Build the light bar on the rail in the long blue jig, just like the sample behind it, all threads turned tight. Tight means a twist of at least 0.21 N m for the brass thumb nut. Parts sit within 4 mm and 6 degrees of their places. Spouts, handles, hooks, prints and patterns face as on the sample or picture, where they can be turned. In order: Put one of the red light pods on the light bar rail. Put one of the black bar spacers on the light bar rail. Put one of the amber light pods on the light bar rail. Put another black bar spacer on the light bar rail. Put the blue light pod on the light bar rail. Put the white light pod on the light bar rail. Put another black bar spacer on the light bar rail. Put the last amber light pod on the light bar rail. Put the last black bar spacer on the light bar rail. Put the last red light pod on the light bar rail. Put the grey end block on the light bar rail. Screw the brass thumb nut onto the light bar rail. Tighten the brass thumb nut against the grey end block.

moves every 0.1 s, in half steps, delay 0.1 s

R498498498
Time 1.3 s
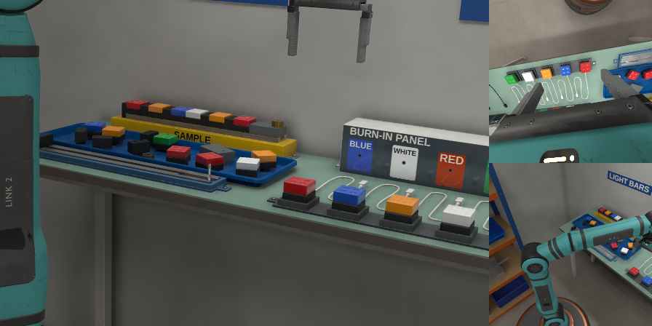C515 R537542569500600500408500539110

R489504508502498500500
R478514523506498497460
R459530544509496496460
R441544566513494493469
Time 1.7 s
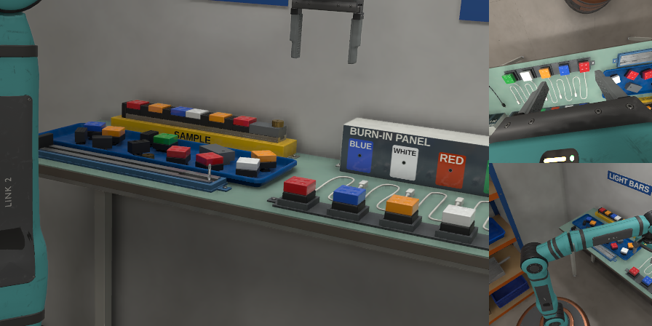C515 R535544571500600501408499538079

R426558583515492493500
R418566593517492493500
R411570600517492495500
R409572603517492495500
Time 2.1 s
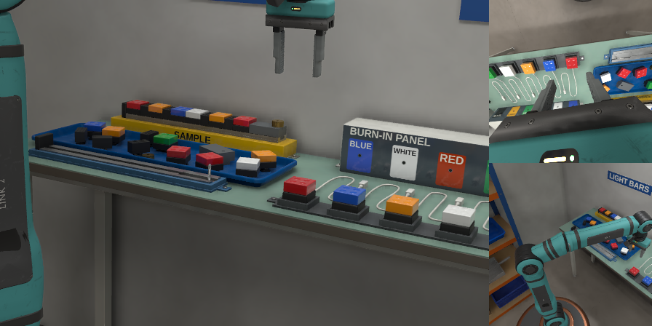C515 R525553584503600509406500535058

R407572603517492495500
R407574603517494495500
R408574605517492495500
R408574605519492494500
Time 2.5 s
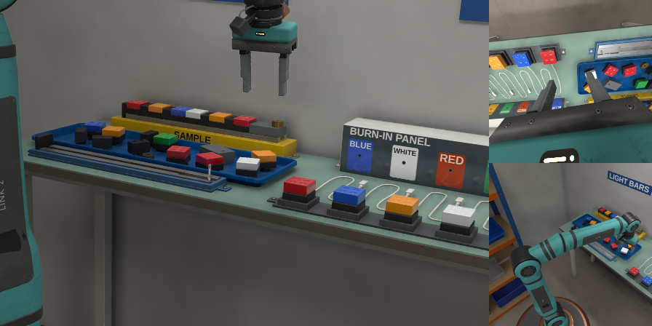C515 R511564600506598517405500531058

R408574605520492496500
R407572603520492496500
R407572603518492497500
R406572605518492497500
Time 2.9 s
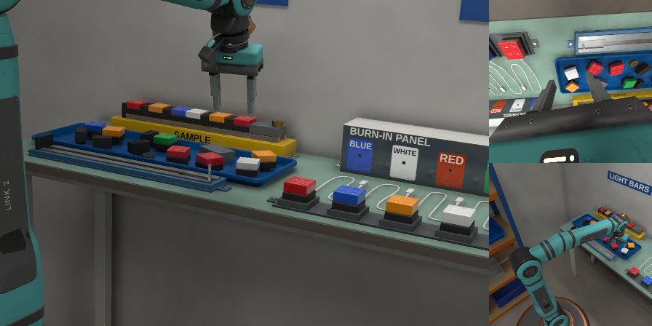C515 R499575614507596525404500528058

R406574605518492497500
R406574605520492496500
R408574605520492496500
R407572603520492496500
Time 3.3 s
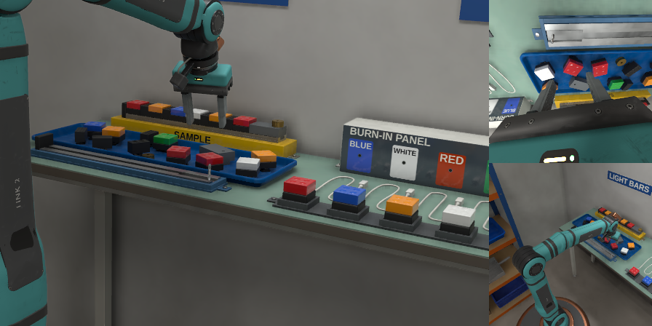C515 R483588632508593535403500523058

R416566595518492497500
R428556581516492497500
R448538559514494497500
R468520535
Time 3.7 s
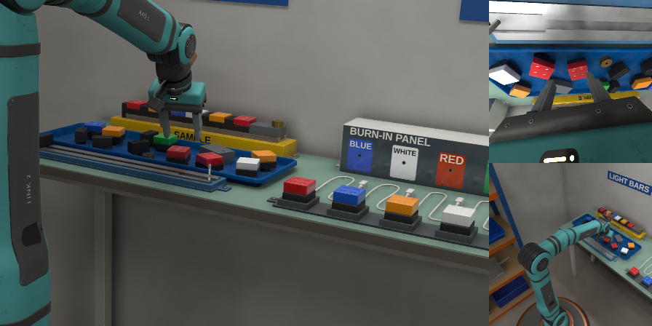C515 R470598646509590543402500519058

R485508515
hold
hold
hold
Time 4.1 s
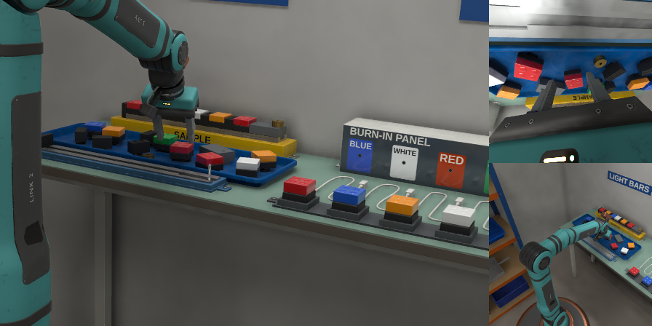C515 R467600650509588546402500518058

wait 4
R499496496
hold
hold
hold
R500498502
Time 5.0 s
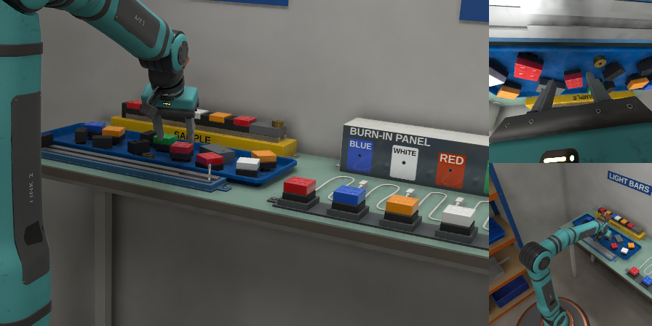C515 R467600649509588546402500518058

R503498516500502500500
R504498532
R507498550500504500500
R507500558500506500500
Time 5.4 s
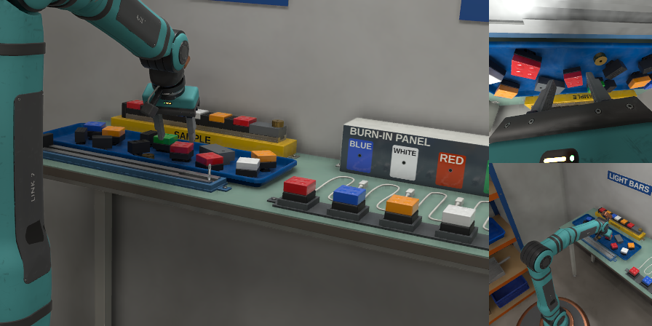C515 R468600652509588546402500519058

R508516553
R507536546
R507548535
R506550529
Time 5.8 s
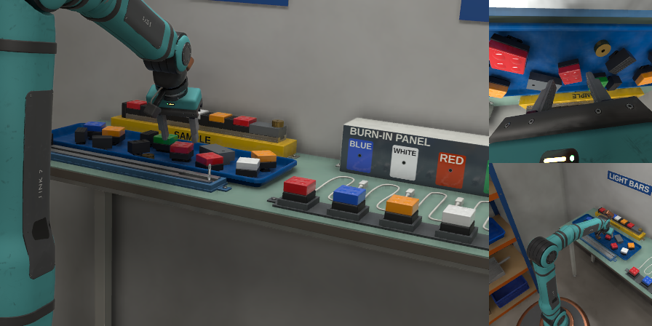C515 R469602660510588546402500521058

R506538519
R504524511
hold
hold
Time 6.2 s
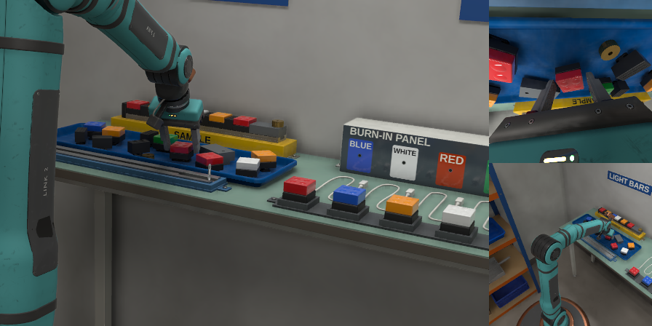C515 R470609664510588546402500522058

hold
R500498498500500500460
R500498498500500500460
R500498498500500500460
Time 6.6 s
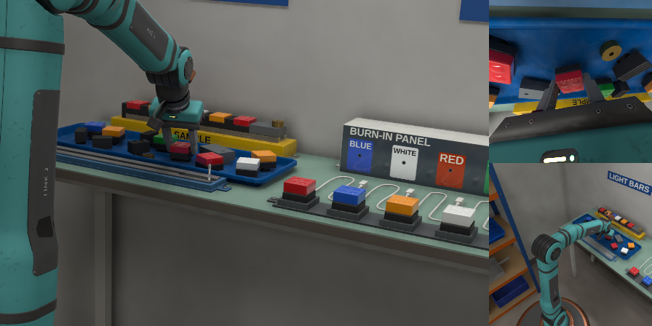C515 R470610664510588546402500522043

R500498500500500500490
R500494500500500500490
R500482498500500500490
R500464498
R500438498
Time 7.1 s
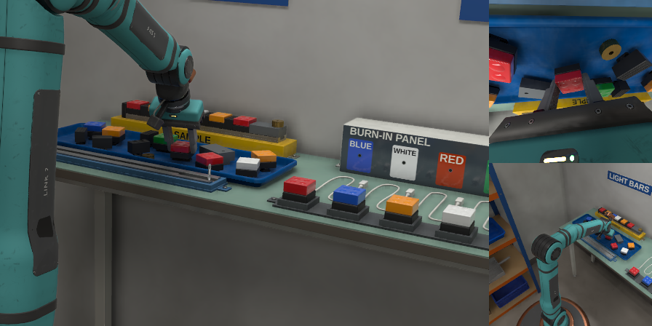C515 R470609664510588545402500522043

R499420494
R502416479500504500500
R509422460500508500500
R515442430502514502500
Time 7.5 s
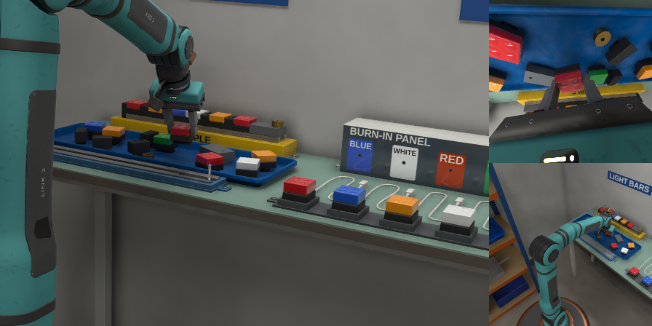C515 R470599664510589545402500522043

R521460405502516500500
R525476383500518500500
R527488373500520500500
R528500369498520500500
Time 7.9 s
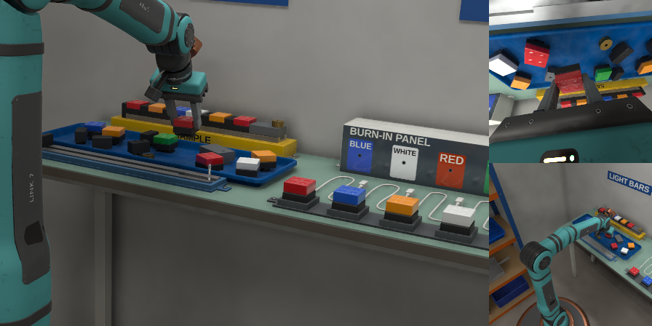C515 R473592649514588545405499530043

R526512369500520500500
R523522384500520498500
R519528405500518498500
R512524437
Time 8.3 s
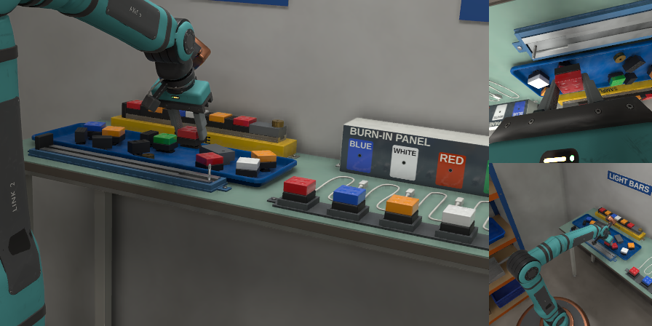C515 R477594630519588544409499541043

hold
hold
hold
hold
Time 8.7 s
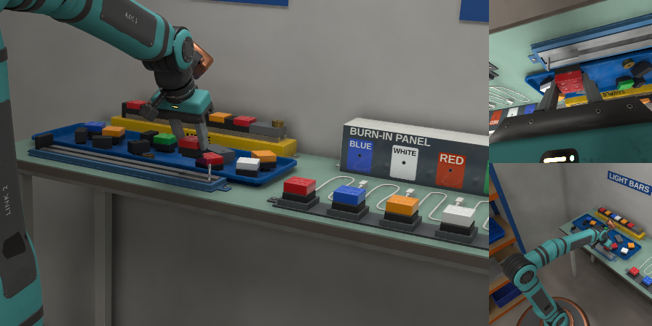C515 R479597624521588542410500544043

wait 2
R499516494
R498536490
R498552490
R499554492
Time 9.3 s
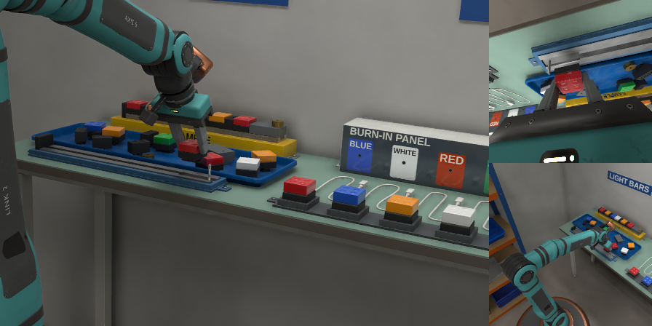C515 R479600623521588542410500544043

R499544496
R498534498
R498522498
R496512499
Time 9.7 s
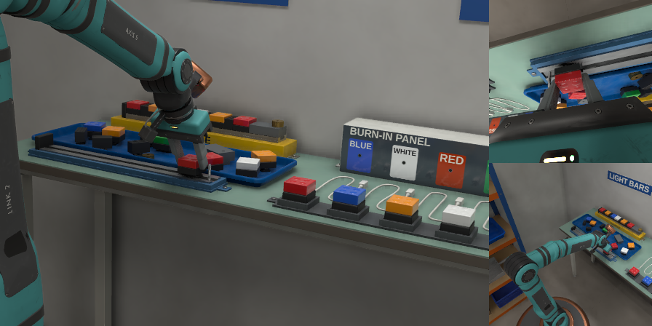C515 R479607623521588543410500544043

R488506502
R477500508
R459498518
R444498527498500502500
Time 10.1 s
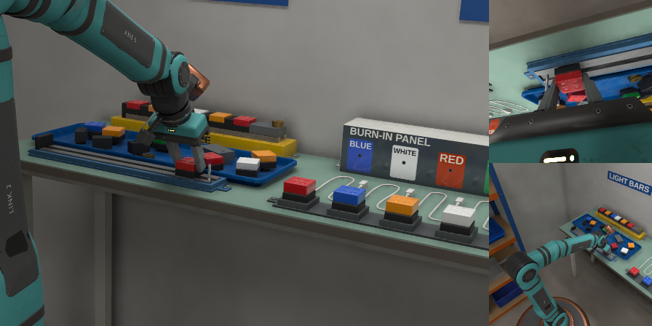C515 R477608624521588543410500544043

R440498528
R448498524
R466498515
hold
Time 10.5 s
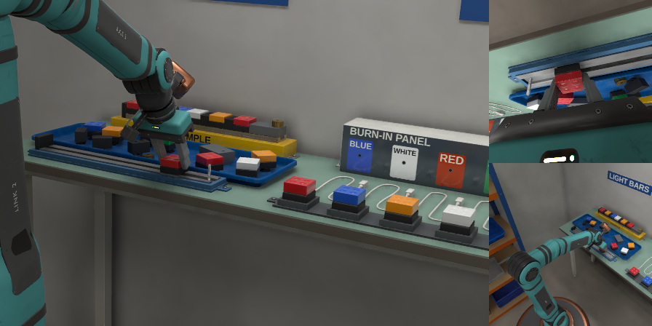C515 R468608628521588542410500544043

R492498501
hold
hold
hold
R498498498500500500510
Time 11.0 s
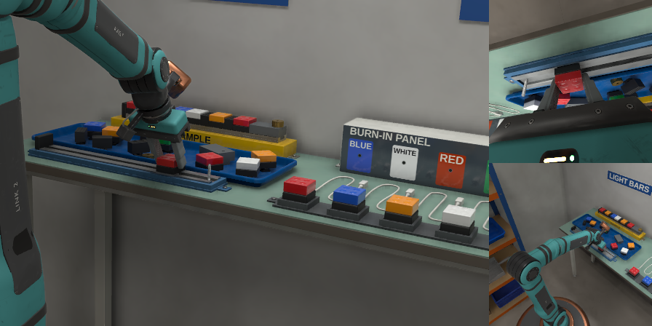C515 R467608628521588542410500544043

R498498498500500500509
hold
R500498498
R496482491
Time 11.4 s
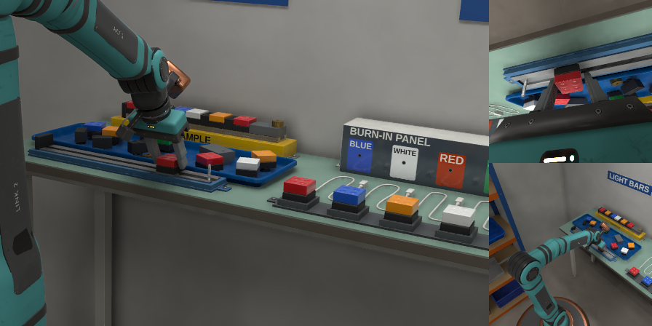C515 R467608628521588542410500544052

R490456478
R482438481502504500500
R478436500502510500500
R469452532500518500486
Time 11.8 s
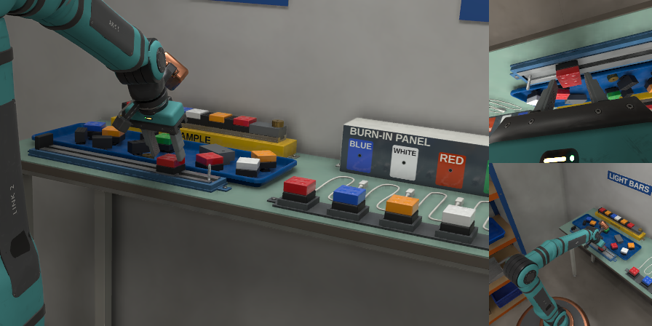C515 R465602626521588542411500545052

R459470565500524500500
R449482587500528500500
R441490599500530500500
R436492606500530500500
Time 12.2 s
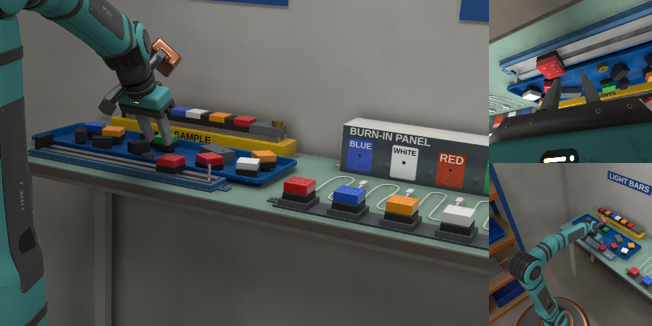C515 R459598636526588539417500556038

R435494608502530500500
R435498610502530500500
R435504610502532500500
R440510601500530500500
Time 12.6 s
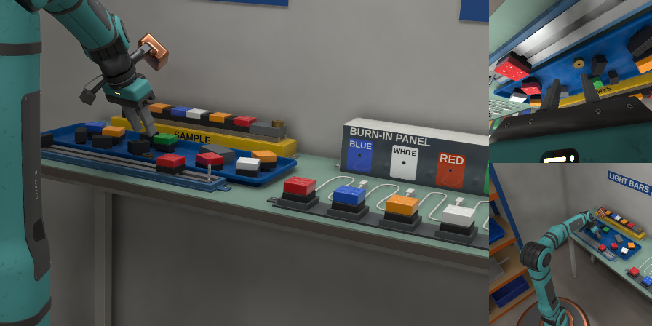C515 R449597653532588534428500569038

R449516587500528500500
R463516562500522500500
R478510535
R491504516
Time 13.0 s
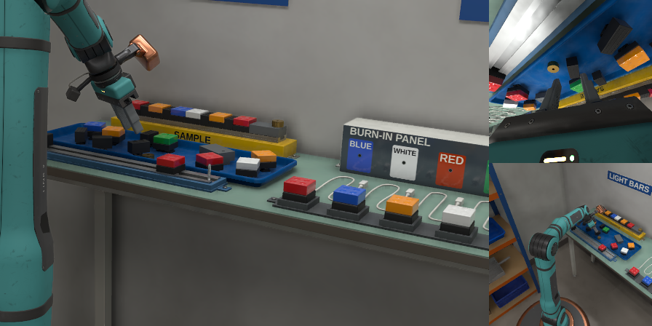C515 R442599665537588529438500578038

hold
hold
hold
R500498498
hold
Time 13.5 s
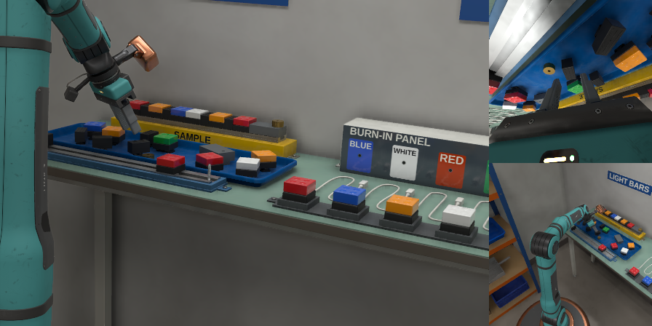C515 R440600667537588528440500580038

hold
R508518500502504500500
R515536505
R520550508500504500500
R520550510
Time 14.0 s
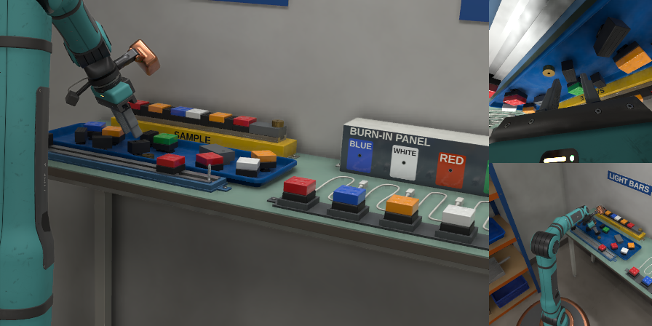C515 R441602668538588528441500580038

R518536509
R513522506
hold
hold
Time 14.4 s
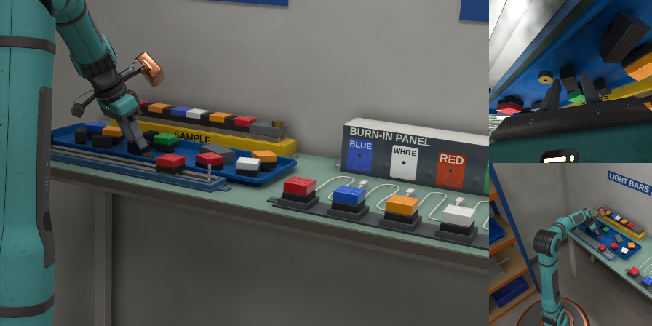C515 R444610670538588527441500581038

hold
R502498498500500500462
hold
hold
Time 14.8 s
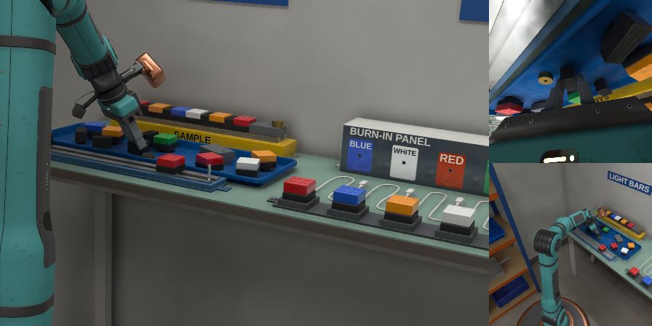C515 R444610670538588527441500581023

hold
R500490498
R500474498
R500450498
R502426498
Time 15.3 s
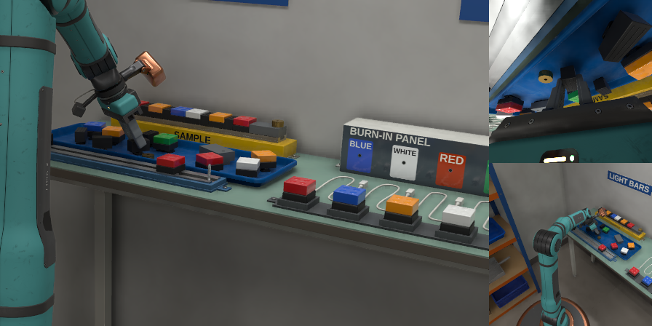C515 R444608670538588527441500581023

R506416491502498502500
R516420477500492500500
R530434456502486500500
R547452434500478500500
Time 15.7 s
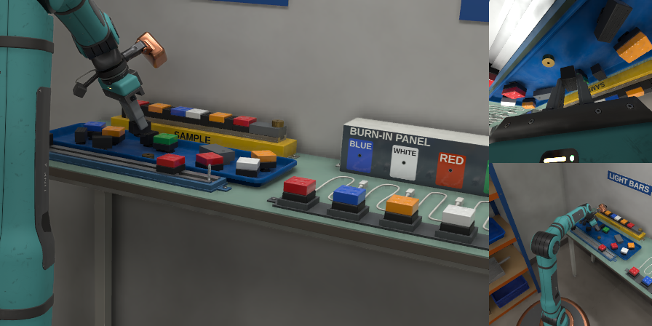C515 R445597668537588528440500580023

R559472416500476500500
R572482405500474500500
R574490396500474500500
R576494394500472500500
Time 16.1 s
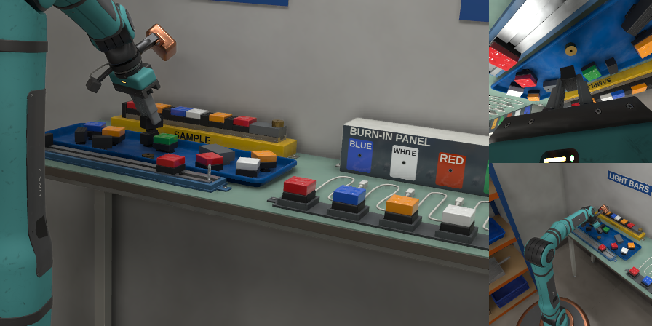C515 R455592656533588533430500571023

R575494392500472500500
R576494394500472500500
R576500394500474500500
R576508394500474500500
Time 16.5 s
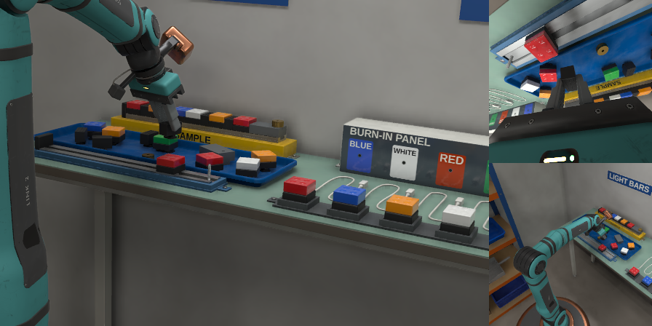C515 R466592640527588538420499560023

R569518402500474498500
R559526416500476498500
R541526437500480498500
R526518463
